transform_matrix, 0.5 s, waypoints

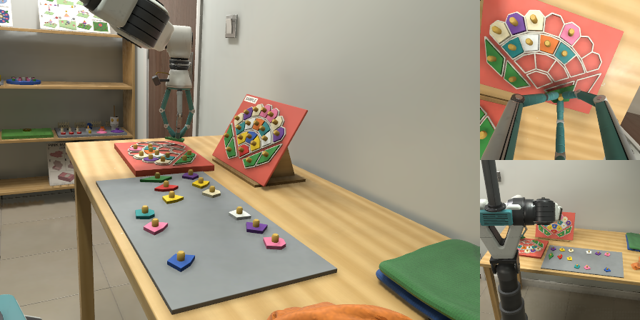R 629 7 840, 0 0 -100, 45 89 0, 8, tips 0 -9 198, 9 6 199, -9 6 199. Base. Camera -68 -1098 1125, 63 73 -26, 76 -64 6
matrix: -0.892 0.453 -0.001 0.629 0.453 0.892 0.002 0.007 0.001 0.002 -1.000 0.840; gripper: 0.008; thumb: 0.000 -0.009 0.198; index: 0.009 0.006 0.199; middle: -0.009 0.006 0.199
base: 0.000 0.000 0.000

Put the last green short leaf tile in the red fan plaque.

matrix: -0.892 0.453 0.000 0.628 0.453 0.892 0.001 0.008 0.001 0.001 -1.000 0.827; gripper: 0.000; thumb: 0.000 -0.001 0.195; index: -0.005 0.000 0.193; middle: 0.006 0.000 0.193
